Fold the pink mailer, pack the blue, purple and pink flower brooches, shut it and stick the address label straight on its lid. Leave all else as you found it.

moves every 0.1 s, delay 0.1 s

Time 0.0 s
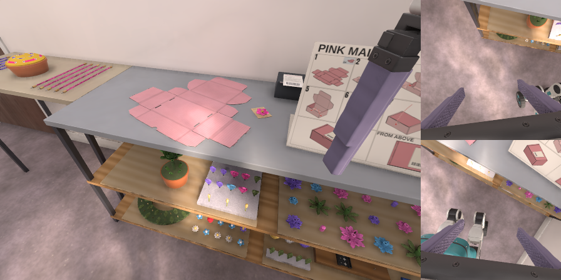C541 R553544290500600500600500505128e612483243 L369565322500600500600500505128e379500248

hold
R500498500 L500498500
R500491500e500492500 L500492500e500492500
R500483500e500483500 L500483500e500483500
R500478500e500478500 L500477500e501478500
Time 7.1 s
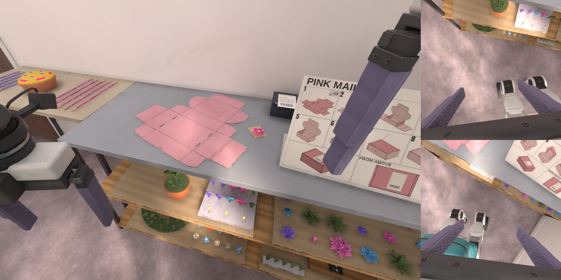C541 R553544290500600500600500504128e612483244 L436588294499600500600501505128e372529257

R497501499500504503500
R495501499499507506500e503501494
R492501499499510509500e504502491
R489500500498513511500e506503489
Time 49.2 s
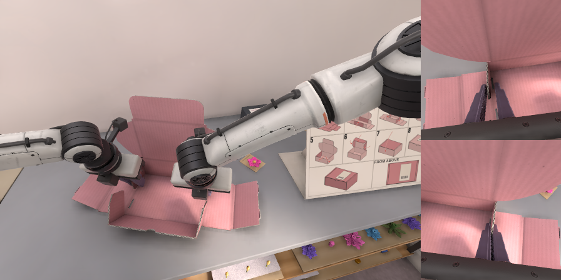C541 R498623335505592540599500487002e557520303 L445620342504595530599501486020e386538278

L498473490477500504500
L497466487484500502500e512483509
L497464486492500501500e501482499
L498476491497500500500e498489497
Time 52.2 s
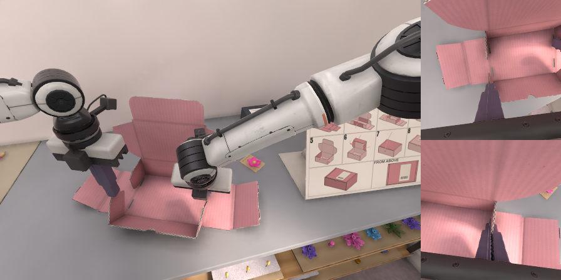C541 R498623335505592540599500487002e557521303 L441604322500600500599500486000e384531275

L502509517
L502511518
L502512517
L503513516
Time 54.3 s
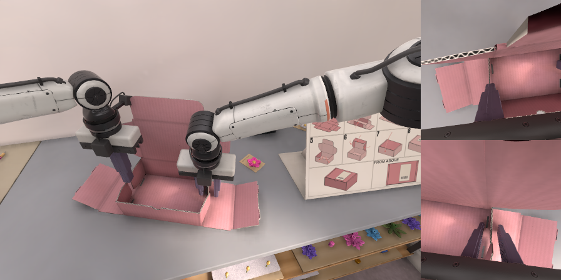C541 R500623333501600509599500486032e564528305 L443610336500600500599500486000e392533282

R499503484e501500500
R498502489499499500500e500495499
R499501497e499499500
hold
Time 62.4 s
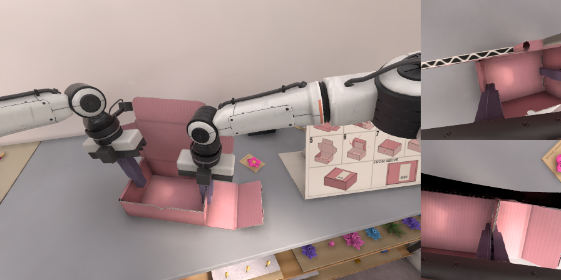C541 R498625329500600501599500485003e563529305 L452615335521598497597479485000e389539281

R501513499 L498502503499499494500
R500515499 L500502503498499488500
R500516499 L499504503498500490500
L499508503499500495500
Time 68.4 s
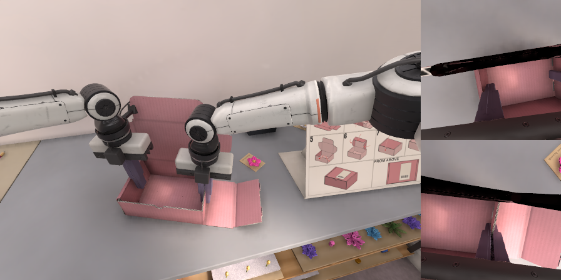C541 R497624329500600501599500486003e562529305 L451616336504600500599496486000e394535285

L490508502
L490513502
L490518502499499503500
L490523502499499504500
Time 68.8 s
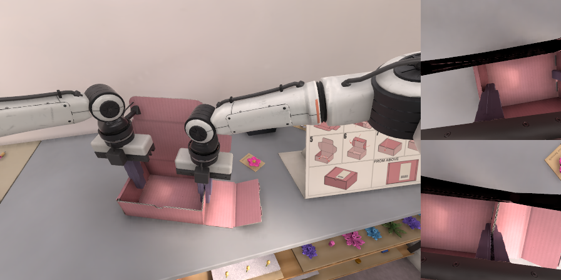C541 R497624330500600501599500486003e562530306 L451617336504600501599496486000e395536286

L488527502
L487527502
L486524501
L485521501500500504500
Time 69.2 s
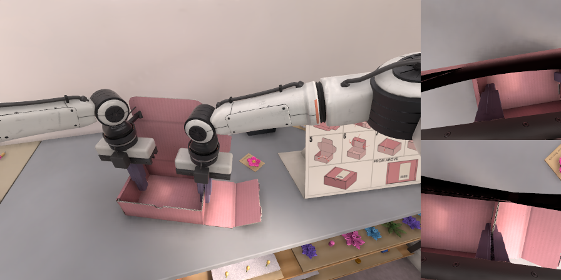C541 R497624330500600501599500486003e562530306 L452620337503600500599497486000e395538287

hold
hold
L490512500
L495507499
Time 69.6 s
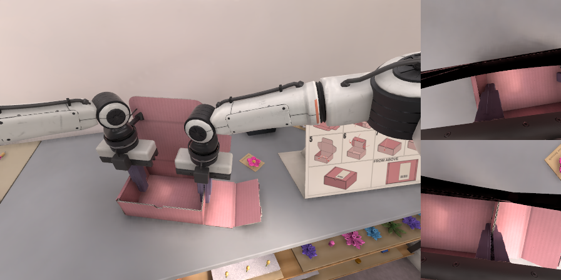C541 R497624330500600501599500486003e562530306 L451621337502600501599498486000e396538287

L499504499
L501499498498500500500
L502493498498500495500
L503488500498500490500
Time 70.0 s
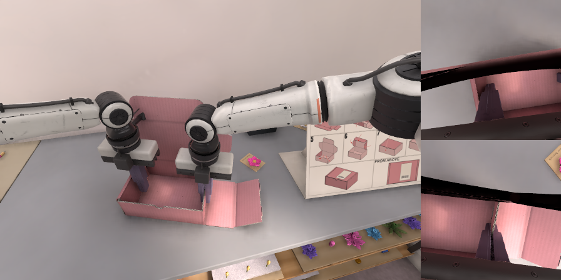C541 R497624329500600501599500486003e563529305 L452619335504600500599496487000e395537286

R503516498 L504486501498500487500e486499490
L504487501498500488500e488499490
L502493501499500492500
hold
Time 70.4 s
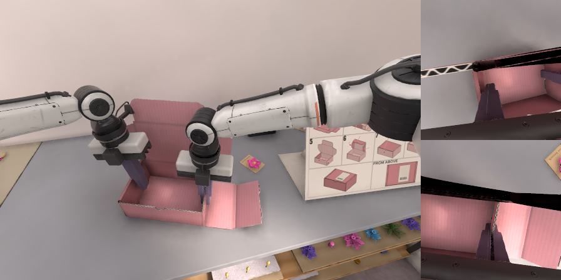C541 R497626329500600501599500486003e563530305 L454615335520598498597480487000e390539282

hold
hold
hold
hold
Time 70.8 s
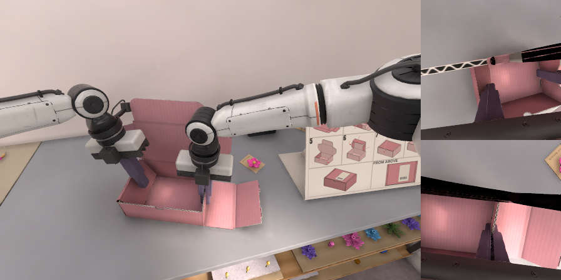C541 R497626329500600501599500486003e563530305 L454615335521598498597479487000e390539282

hold
R502516499499499500500 L496502501498500494500
R501516499 L494503501497499488500
L493504501498499489500
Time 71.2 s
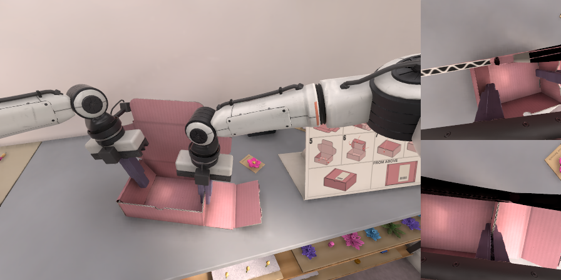C541 R497626329500600501599500486003e562530305 L453615335530595496595470488000e387541279

L496506501
L498509500500500500500
L498514500500500503500
L496518501500500505500
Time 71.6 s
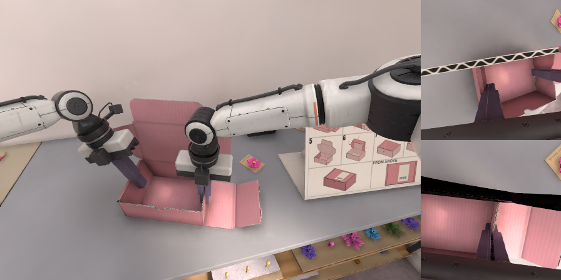C541 R497626330500600501599500486003e562530306 L453617336533594497594467488000e386543278

L495520501500500506500
L495519501500500505500
L495517501499500503500
L494512501499500506500
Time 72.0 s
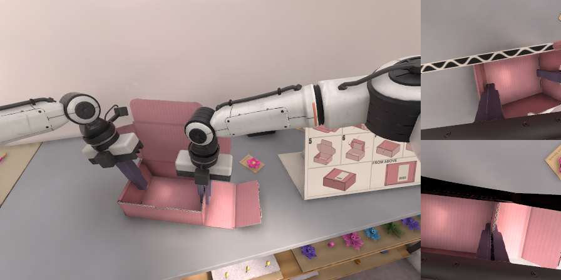C541 R497626330500600501599500486003e562531306 L452618336527596498596473487000e387542280

L492507501500500510500
L491505501500500512500
R501516499499499500500e499508501 L490504501500500512500e510490508
Re499507500 L490504501500500513500e511488510
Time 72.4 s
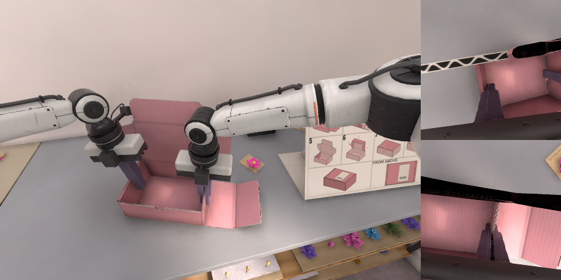C541 R497626329500600501599500486003e562530305 L451618336512599499598488487000e391539283

L489503502501499513500
L489503502501499509500
L490504503500499505500
L491508503
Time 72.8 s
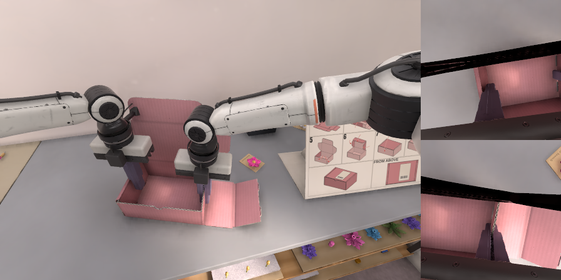C541 R496625329500600501599500487003e562529305 L450617335502600501599498487000e394536285

L491513502500500503500
L491518502500500504500
L490523502
L488526502
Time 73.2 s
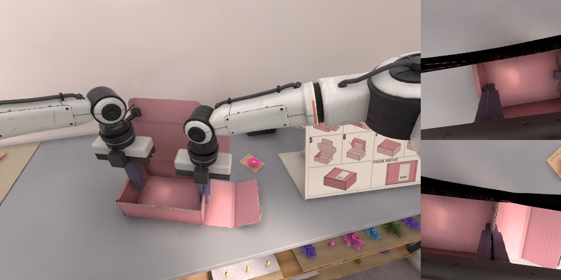C541 R496625330500600501599500487003e561530306 L450619336501600501599499487000e395537286

L488525502
L487521501
L487518501
hold
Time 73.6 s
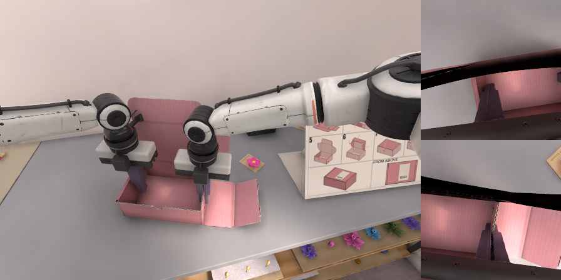C541 R496625330500600501599500487003e561530306 L451622336501600501599499487000e396538287

hold
L492510500
L497506499499499501500
L500502499498500500500
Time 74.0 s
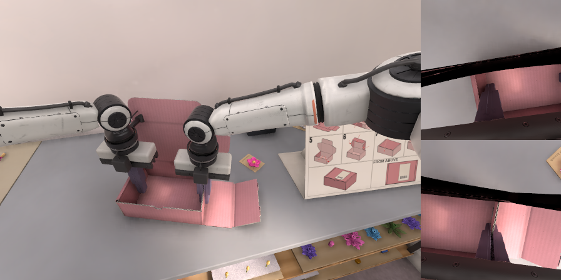C541 R497625329500600501599500487003e562529305 L451622336500600501599500487000e396538287

L502498499498500498500
L503492499498500493500
L504487500499500489500
L504486501498500488500
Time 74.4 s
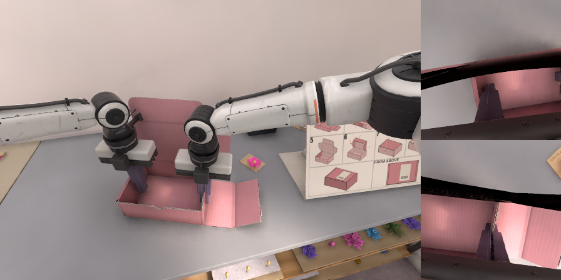C541 R497625329500600501599500487003e562529305 L452619335507600499599493488000e393538284

L504487501498500489500
L502493501499500493500
hold
hold
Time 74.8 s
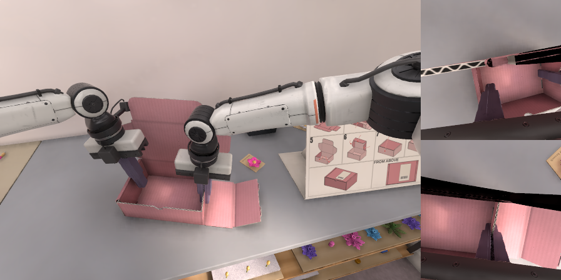C541 R497625329500600501599500487003e562529305 L453614335520598498597480488000e390539281

L500501501
hold
L498494502500500505500
L494480502501499515500e514476510
L489474502502499517500
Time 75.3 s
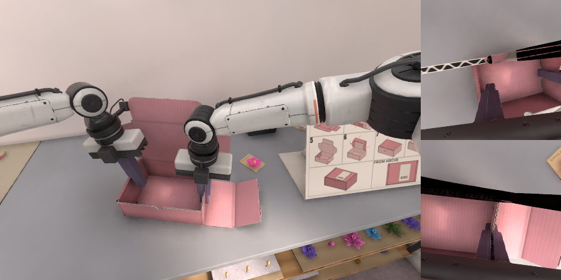C541 R497625329500600501599500487003e562529305 L452610335510599499599490488000e393534283

L484478503501500511500
L486489502500500505500
L494496502
hold
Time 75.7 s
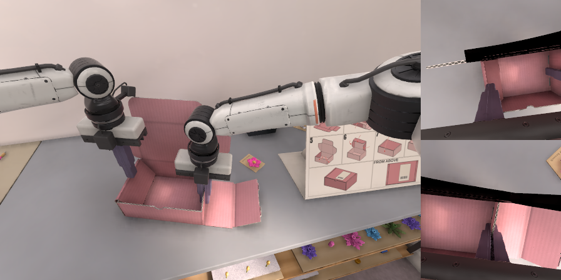C541 R497625329500600501599500487003e562529305 L447604335500600501599500488000e393530284

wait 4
L500502502
hold
L500502502
hold
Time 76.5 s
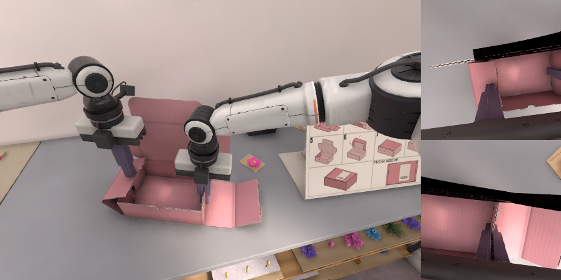C541 R497625329500600501599500487003e562529305 L447604336500600500599500488000e393530284

hold
L498502502500500500540
L497503502500500500540
L497504502499500500540
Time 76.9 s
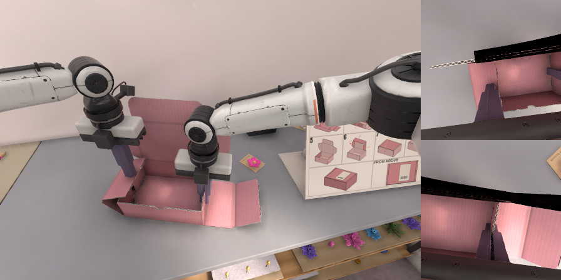C541 R497625329500600501599500487003e562529305 L446604336500600501599500488000e393530283

L498508501499500500536
L499519501
L499530501
L499539501
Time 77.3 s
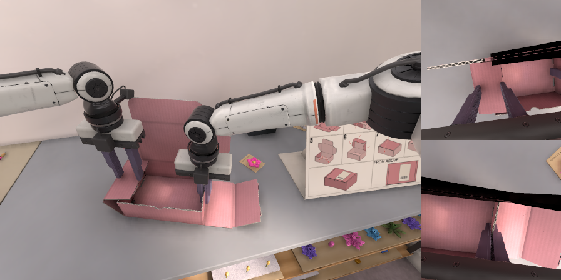C541 R497625330500600501599500487003e562530306 L446607336501600501599500488046e393532284

L498550501
R500503504 L499504504499500500500
R500503503499500500500
hold
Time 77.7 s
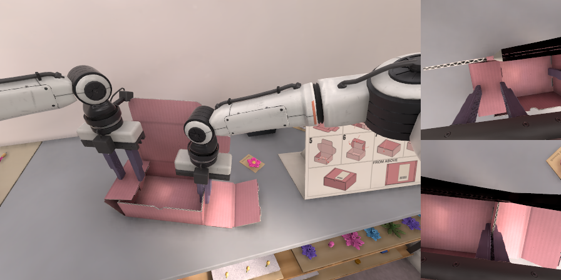C541 R497625330500600500599500487003e562529305 L446607336504600500599496488046e392533282

hold
R499503500
R499504500 L499504500
R499506499 L495496499500500503500
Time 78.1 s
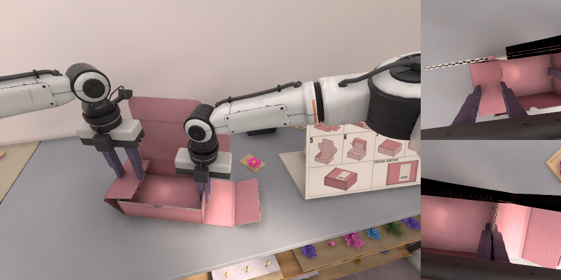C541 R497625330500600500599500486003e562530305 L446607336503600500599497488046e392533283

R499510499 L490486498500500504500
R500513498 L484479500500499503500
R500516498 L479479502
R500517498 L483488502500500501500
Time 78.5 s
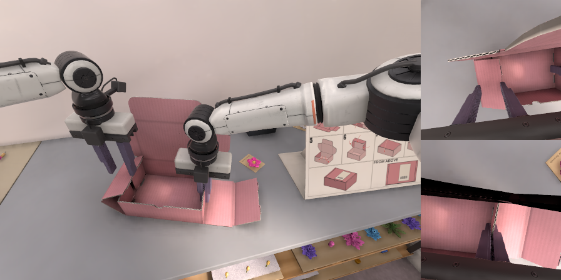C541 R497625330500600500599500486003e562530305 L440599336499600500599501489046e390529281

L493496502
hold
L501502502
L500502502500500500460
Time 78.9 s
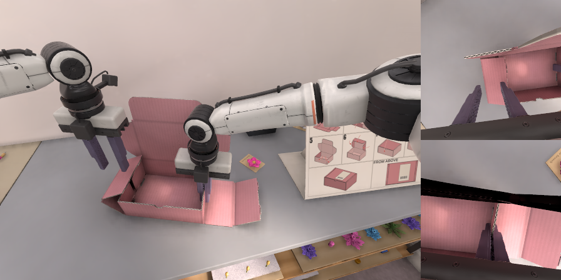C541 R497625330500600500599500486003e562530305 L438598336499600501599502489046e389529280

L494505504499500499460
L486509506499500498460
L486514506499500498500e494504495
L490516505499500498500e496504497
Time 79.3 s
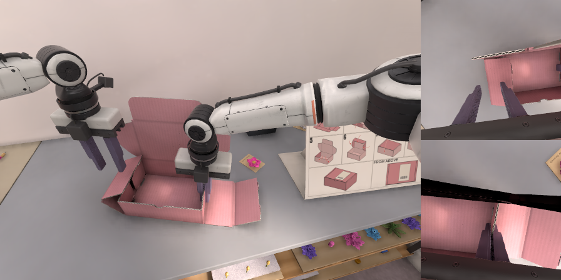C541 R497625330500600500599500486003e562530305 L433602338501600500599499489016e388531279

L495518503499500497473
L498519502500500497500
L502515502500500498500
L507509501500500498500
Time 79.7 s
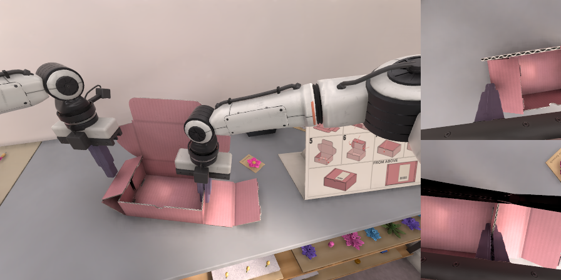C541 R497626330500600500599500486003e562531305 L433609338505600499599495489000e386534278

L511504501500500497500
L514500500499500497500
L516499499499500498500
L517499499
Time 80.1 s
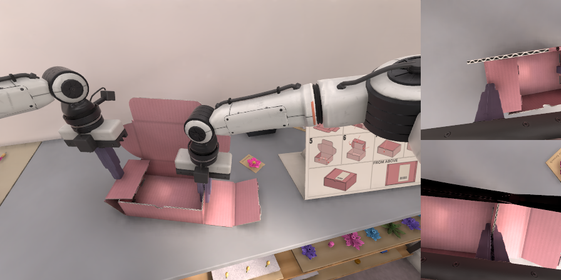C541 R497626330500600500599500486003e562531306 L439608338508600499599492489000e387535279

L517500499
L517501499500500502500
L516503499500500504500
L514503500500500506500e515492511
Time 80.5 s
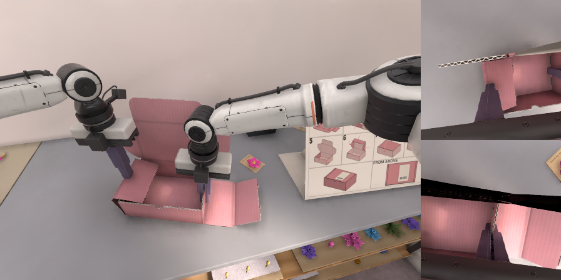C541 R497626331500600500599500486003e561531306 L447607337504600500599496489000e391534283

L514505500500500501500
L516507499499500495500
L516512499499500494500
R500517498 L511515500
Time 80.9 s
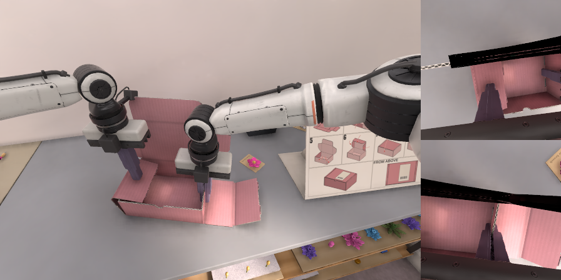C541 R497625331500600500599500486003e562530306 L452608336507600499599493489000e394533285

L508518501500500500500
L504522501
L498524502498500494500
L492526503497500486500
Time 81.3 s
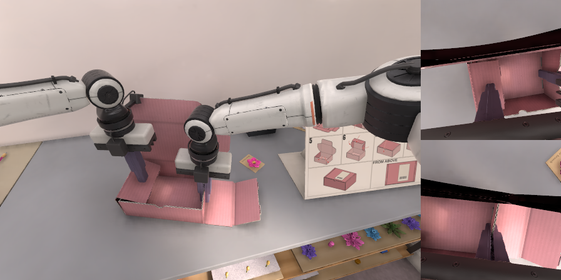C541 R496626331500600501599500486003e561531306 L454609336510600500599490489000e394535286

L490526503498500488500
L490526503
L490526503499500501500
hold
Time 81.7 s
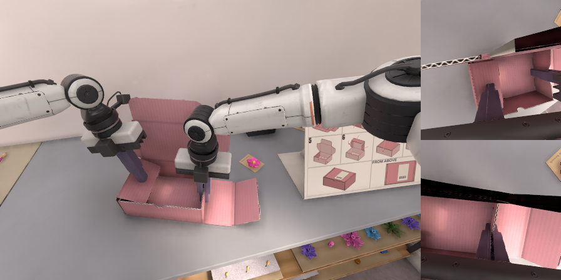C541 R496626331500600501599500486003e561531306 L454609337522597498597478488000e389538282

R500517498 L490526503499499502500
hold
L490525503
L493517503
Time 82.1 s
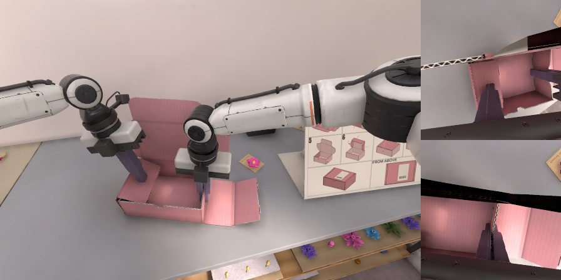C541 R496626331500600501599500486003e561531306 L453609337523597498597477488000e389538282

L497507502
L497499502
L496492502
L495482502500500500500e499489499
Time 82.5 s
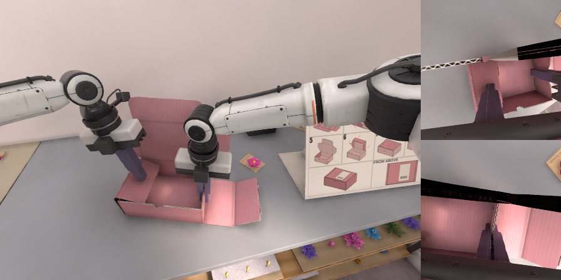C541 R497625330500600501599500486003e562530305 L453607336521598498597479489000e390537281

R500517498 L494475503e498485497
L490480504499500497500
L486488504499500493500
L476494505498500484500
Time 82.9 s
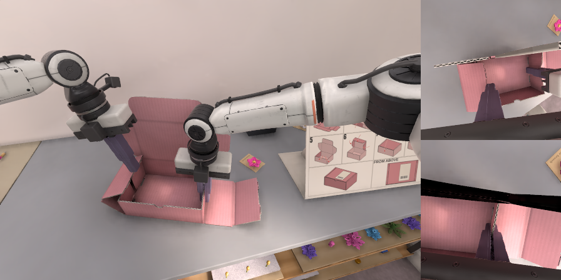C541 R497625330500600501599500486003e562530305 L449597336526596497596474489000e387533278

L464500505497500476500
L461506506496500473500
L466510505496500474500
L473516505497500476500
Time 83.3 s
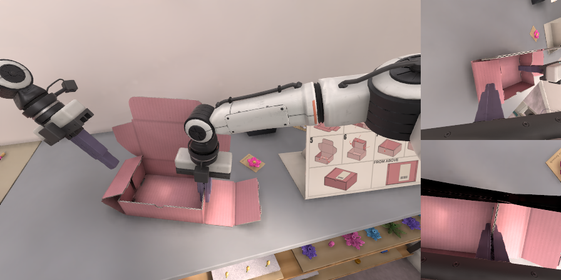C541 R497625330500600501599500486003e562530305 L434598338560579493579439492000e379543270

L478521504498500478500
L487516503499500486500
L495508502
L500502502500500500500
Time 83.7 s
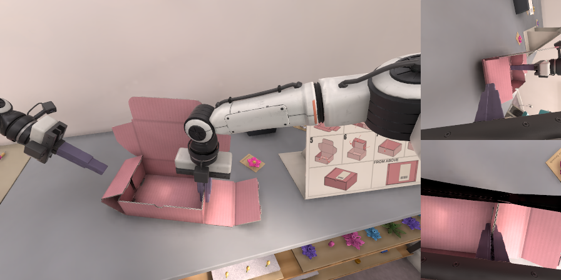C541 R497625330500600501599500486003e562530305 L428604339576564492564423493000e380551271

hold
L500502502
L504507501499500498500
L508512500499500494500
L509514500499500494500
